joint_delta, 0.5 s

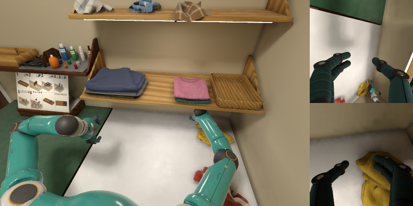R joints 89 56 -50 60 -128 63 -58, 780 -368 848, 59 -16 -79, -15 -99 8, 59, tips 0 -39 145, 12 37 146, -12 37 147. L joints 100 66 -30 143 -101 115 89, 434 169 1042, 64 -1 -77, 77 0 64, 51, tips 0 35 146, 12 -33 146, -12 -33 147. Torso joints 385. Base. Camera -51 -179 1601, 79 11 -60, 14 -99 -1

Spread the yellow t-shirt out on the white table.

R521431485349520465420501t500500500i500500500 L499500500500500499499499t500500500i500500500m500500500
